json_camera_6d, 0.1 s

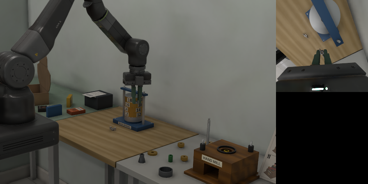R -6 36 1898, -2 97 26, 96 -5 27, 12. Base. Camera 658, 3 -97 -25
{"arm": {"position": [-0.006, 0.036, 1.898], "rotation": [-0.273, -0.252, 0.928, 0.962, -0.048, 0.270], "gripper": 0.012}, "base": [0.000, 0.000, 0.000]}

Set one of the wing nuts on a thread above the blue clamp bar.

{"arm": {"position": [0.003, -0.009, 1.900], "rotation": [-0.273, -0.251, 0.929, 0.962, -0.045, 0.271], "gripper": 0.000}, "base": [0.000, 0.000, 0.000]}
